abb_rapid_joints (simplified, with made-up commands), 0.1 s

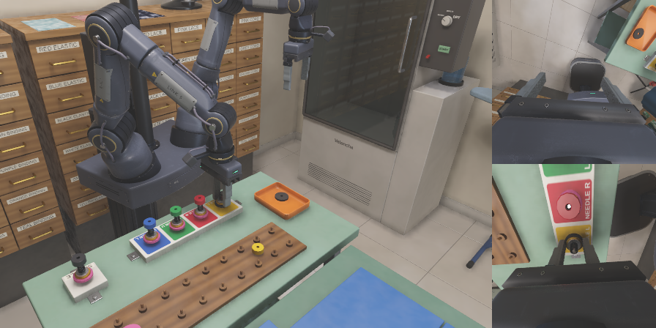R joints -22 26 -17 105 -16 53 -58, 438 -180 45, 0 0 -100, -96 26 0, 33. L joints -24 14 -11 78 -17 93 13, 443 214 260, 0 0 -100, 0 -100 0, 110. Torso joints 460. Base. Camera 928 -832 624, -46 73 -50, 84 54 1
T_ROB_R: MoveAbsJ [-22.3,26.0,-16.9,105.4,-15.7,53.0,-57.9], v10, fine, tool0;
T_ROB_R: g_MoveTo 33.3;
T_ROB_L: MoveAbsJ [-23.7,14.4,-11.1,77.9,-16.9,92.5,12.8], v10, fine, tool0;
T_ROB_L: g_MoveTo 110.0;
Set_torso [459.9];
Set_base [0.0,0.0,0.0];

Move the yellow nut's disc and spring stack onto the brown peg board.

T_ROB_R: g_MoveTo 20.2;
